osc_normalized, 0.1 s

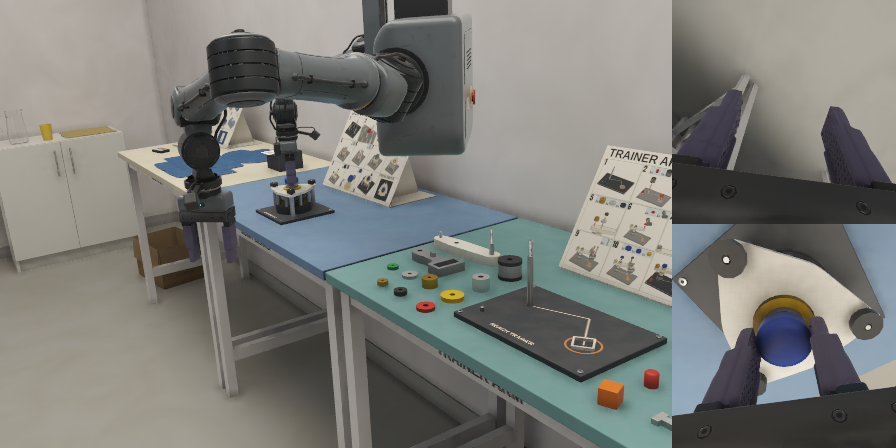R 500 -508 115, 0 0 -100, -35 94 0, 42. L 379 340 172, 0 0 -100, 100 -1 0, 67. Base. Camera -188 1470 601, 26 -92 -30, -97 -25 -7

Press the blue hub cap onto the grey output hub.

[-0.003, -0.002, -0.008, 0.000, 0.000, 0.000, 0.31, 0.000, 0.000, 0.000, 0.000, 0.000, 0.000, -0.43, 0.000, 0.000, 0.000]
